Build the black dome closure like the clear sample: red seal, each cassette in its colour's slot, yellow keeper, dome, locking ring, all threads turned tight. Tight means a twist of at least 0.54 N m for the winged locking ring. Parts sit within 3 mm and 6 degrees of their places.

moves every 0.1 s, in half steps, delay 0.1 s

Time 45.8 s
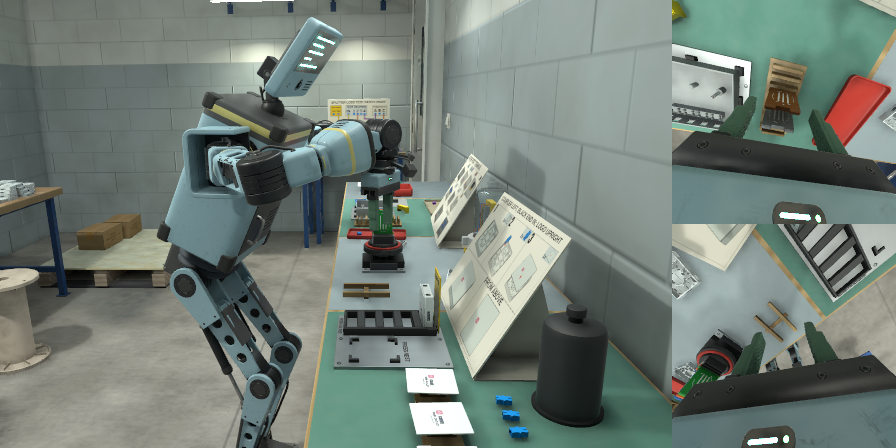C513 R524573555500600500447500415056e462536511 L545593749500600500496500400074e478536789

L500542500
L500530500502500499460
L500516500500500500460
L500508500500500500460
L500502500500500500460
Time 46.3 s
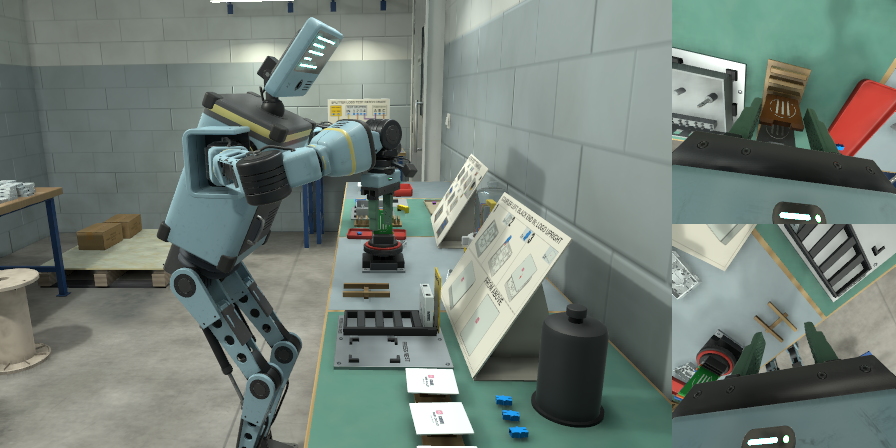C513 R524573555500600500447500415056e462536511 L545602749500600500496500400054e479537788

L500502500500500500490
L500502500500500500490
L500502500500500500490
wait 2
L498488501
L500472500
L500448496
L499432486500504500500
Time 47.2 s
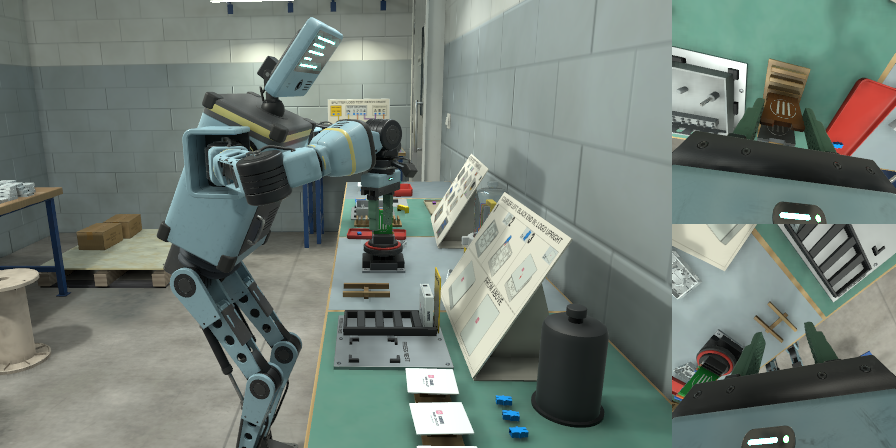C513 R524573555500600500447500415056e462536511 L545599749500600500496500400053e478537788

L495440455500516500500
Re499500498 L491454422500526500500e537472485
L489462397500534500500
L488462384500538500500
L486466379501540502500
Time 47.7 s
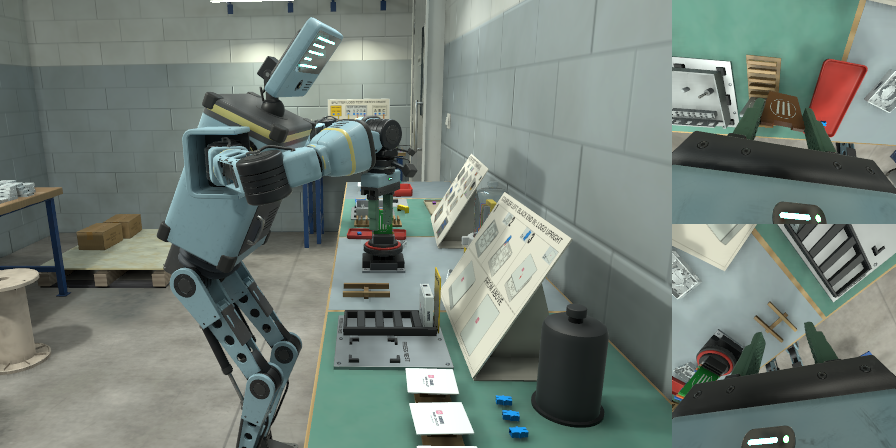C513 R524573555500600500447500415056e462536511 L543584734501600500478500402053e485531786

L487464376498542501500e574450447
L486462379498540501500
L486462379500540500500
L486464379500540500500
L486464379498540501500e564450412
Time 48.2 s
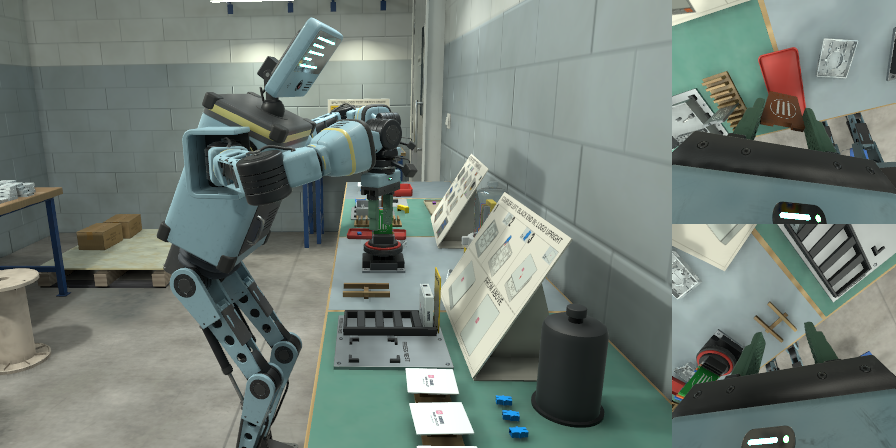C513 R524573555500600500447500415056e462536511 L539574701500600501444501417053e505518770

L486464379498540501500
L488462378498540501500
L488464378498542501500
L487464380500540500500e537468393
L486462379500540500500e529468388
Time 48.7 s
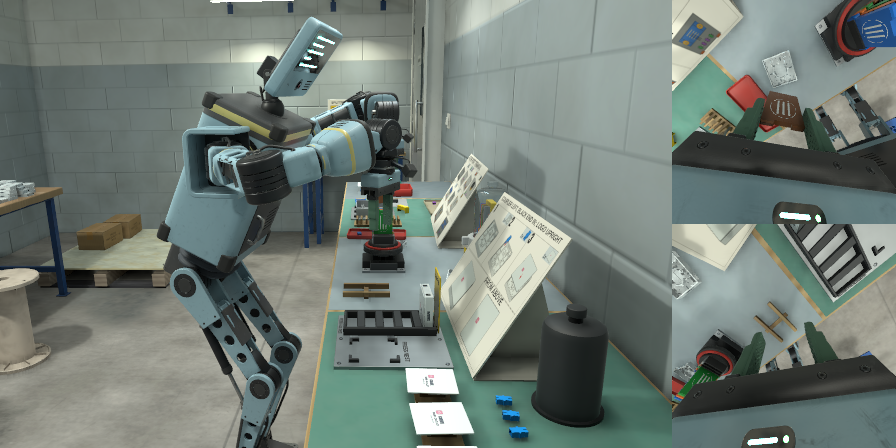C513 R524573555500600500447500415056e462536511 L535566671500600501419500441053e521508744

L486462379500540500500e522476386
L487464380498540501500e515484386
L487464380498540501500
L487464387499538498500
L487474397499534498500
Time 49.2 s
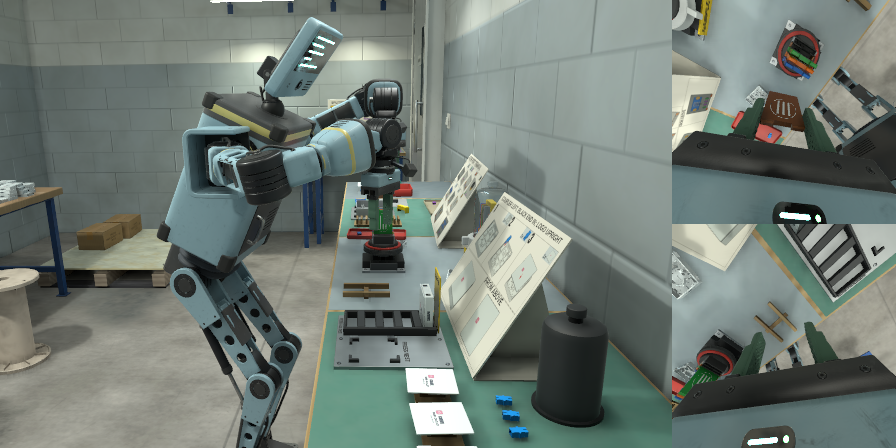C513 R524573555500600500447500415056e462535511 L531554635499600501402499480053e526501712

L491492422499528498500
L495516448500520500500
L499538470498512501500
L500556483
L499572492
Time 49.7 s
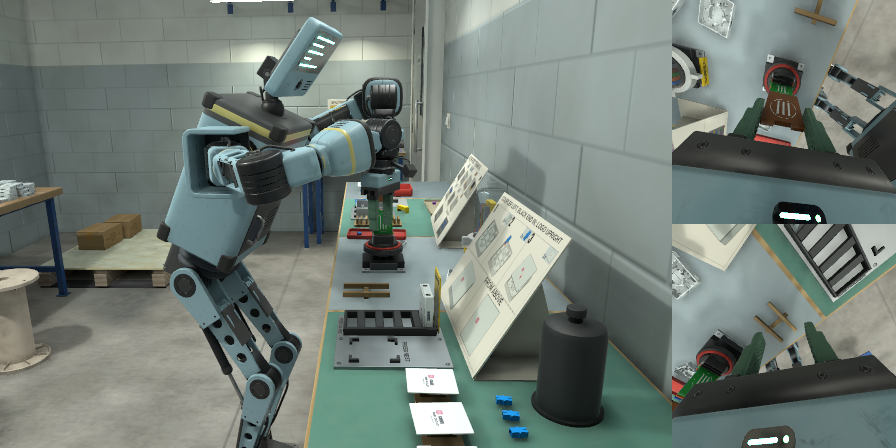C513 R524573555500600500447500415056e462536511 L529555616500600501400500503053e525504693

L501578497e511528500
L500564500
L500540500
L498520501
L500506500
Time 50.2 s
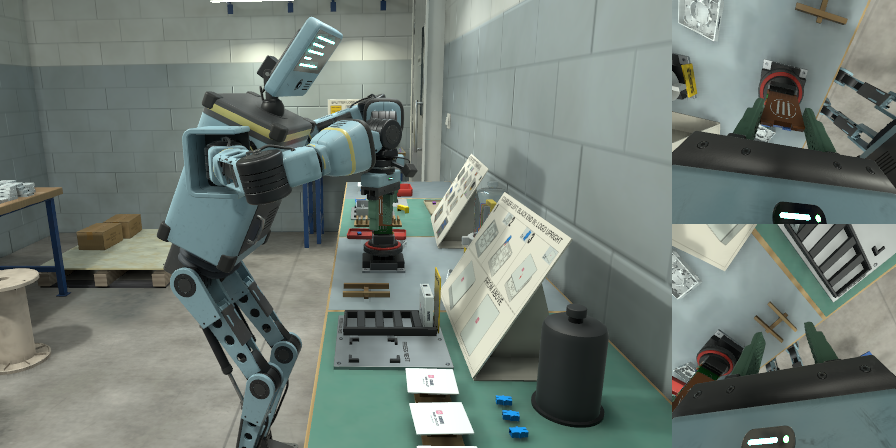C513 R524573555500600500447500415056e462535511 L529571615500600500400500503053e528511692

hold
hold
L500506506
L501514513
L501520514
L500522511500502500500
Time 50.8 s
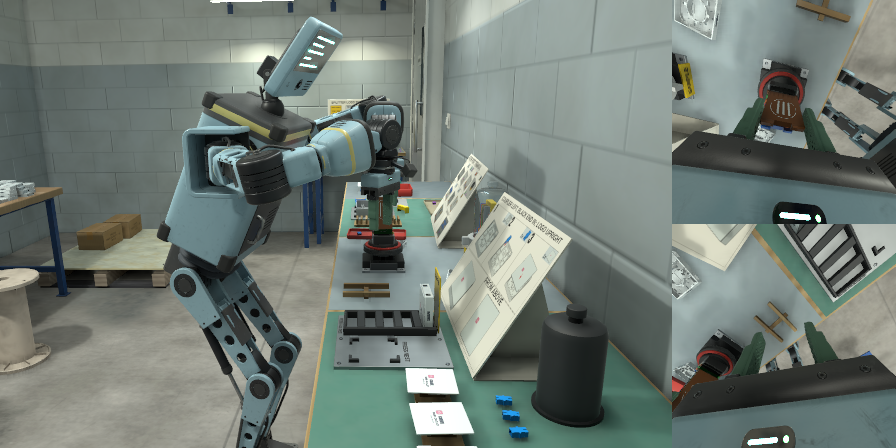C513 R524573555500600500447500415056e462535511 L529574616500600500400500503053e528512694

L500522506
L501522502
L500524500
L498528501
L500526500
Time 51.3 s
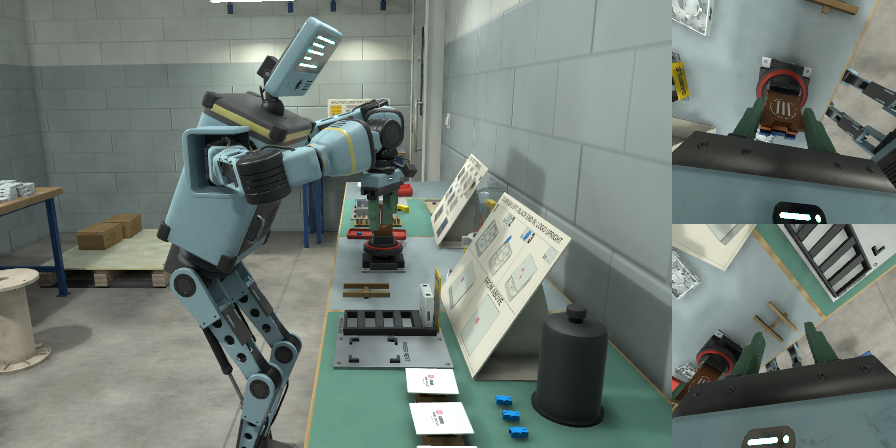C513 R524573555500600500447500415056e462535511 L529580618500600500400500504053e530515695

L500520500
L500512500
hold
hold
L500504500502500499515
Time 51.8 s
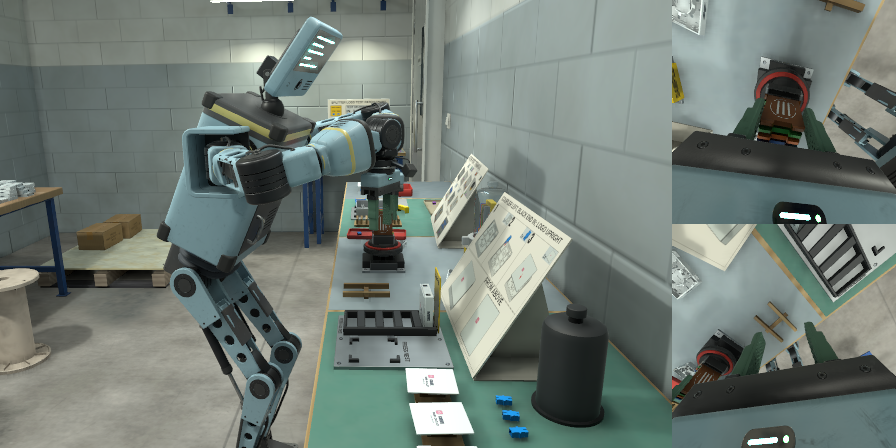C513 R524573555500600500447500415056e462535511 L529584618500600500400500504053e530517695

hold
hold
hold
hold
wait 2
L500486500
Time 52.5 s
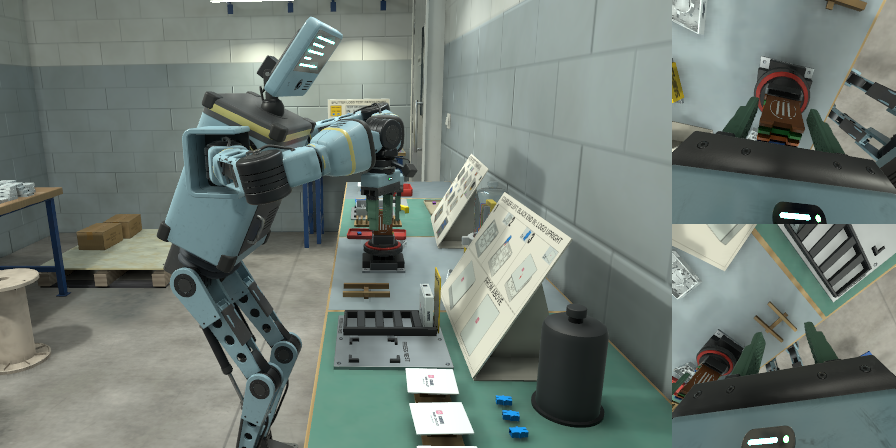C513 R524573555500600500447500415056e462535511 L529585618500600501400500504068e530517694

L499470503
L500452511498496501500
L501446525500490500506
L504460559500480500500
L503482589500470500500e499476589
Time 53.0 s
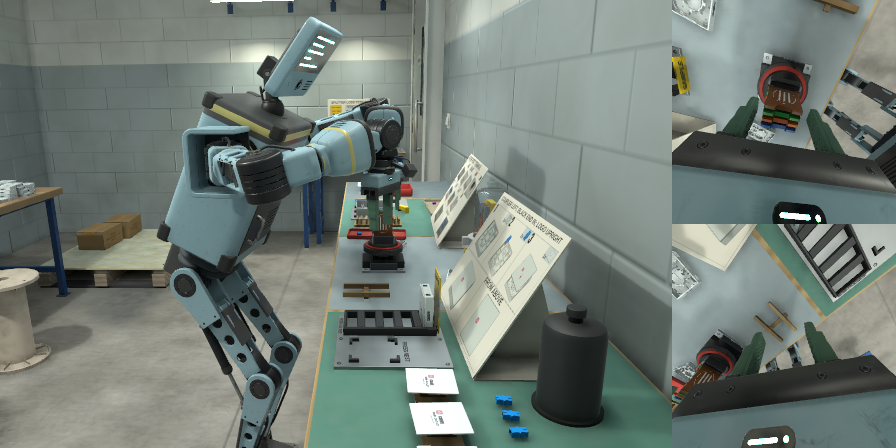C513 R524573555500600500447501415056e462535511 L529576621500600500400500500071e529513698

L506498612500462500500e495482607
L506506623500458500500e490492620
L506510624500458500500e483500619
L504516623501458502500e474506620
L506516624501458502500e465512619
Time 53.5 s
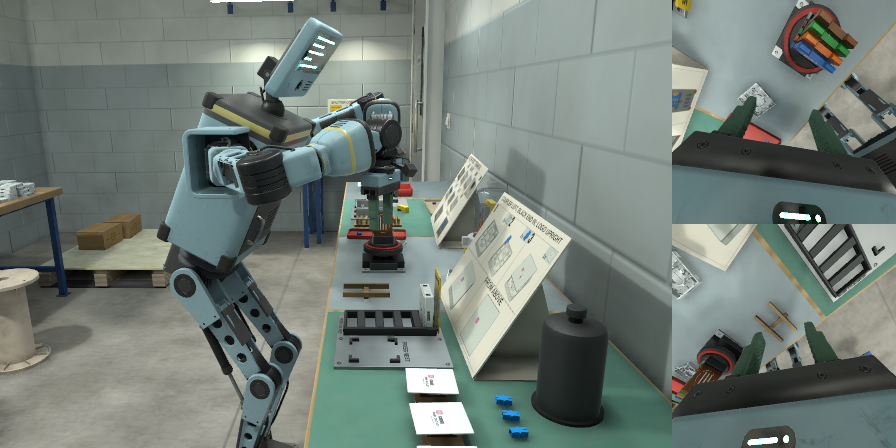C513 R524573555500600500447501415056e462536511 L531575650501600500406501467074e527509726

L506516623500458500500e457516614
L506516623502458499500e448520613
L506514623502458499500e439526608
L504516625501458502500e430534605
L504516625501458502500e421538600
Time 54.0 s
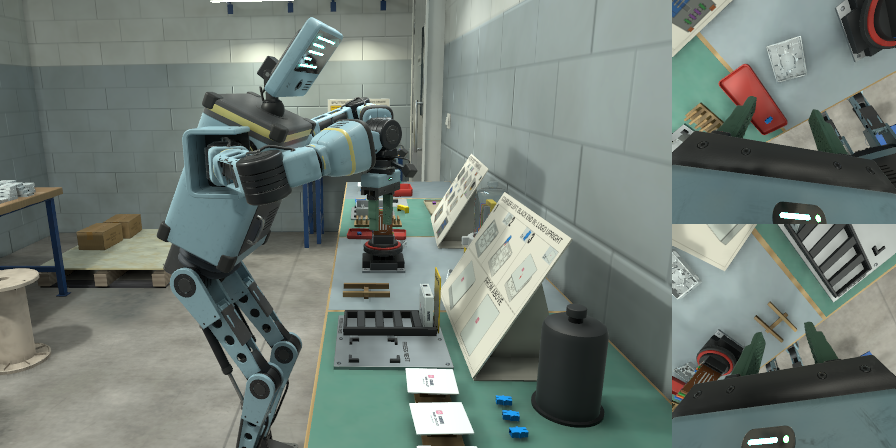C513 R524573555500600500447501415056e462536511 L532579683501600500426500433074e514514758

L506516624500458500500e415542590
L506516623502458499500
L506514623502458499500
L506516623503458501500
L506516624503458501500
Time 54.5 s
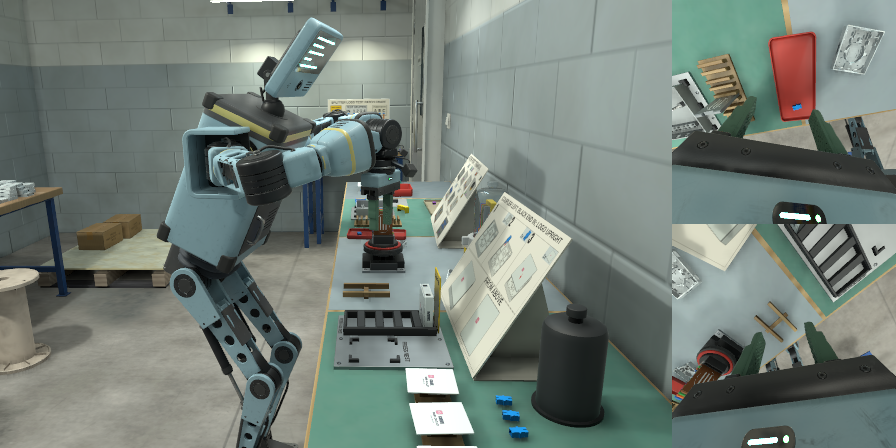C513 R524573555500600500447501415056e462536511 L534583717501600499458500409074e491527782

L507514622502460499500
L505514605500464500500
L503512585501472502500
L505514556503482501500
L505516528502490499500
